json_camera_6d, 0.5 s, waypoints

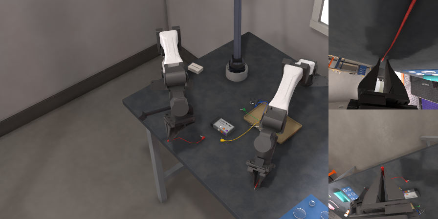R 21 105 1586, 10 84 53, -33 -47 82, 6. L 337 268 1577, -24 96 17, 88 29 -39, 16. Camera 1343, -9 -70 -70
{"right": {"position": [0.021, 0.105, 1.586], "rotation": [-0.939, 0.257, -0.229, -0.329, -0.475, 0.816], "gripper": 0.006}, "left": {"position": [0.337, 0.268, 1.577], "rotation": [0.417, -0.051, 0.908, 0.875, 0.292, -0.386], "gripper": 0.016}}

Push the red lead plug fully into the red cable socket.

{"right": {"position": [0.021, 0.105, 1.586], "rotation": [-0.938, 0.260, -0.229, -0.332, -0.481, 0.811], "gripper": 0.000}, "left": {"position": [0.337, 0.268, 1.577], "rotation": [0.421, -0.047, 0.906, 0.874, 0.290, -0.391], "gripper": 0.000}}
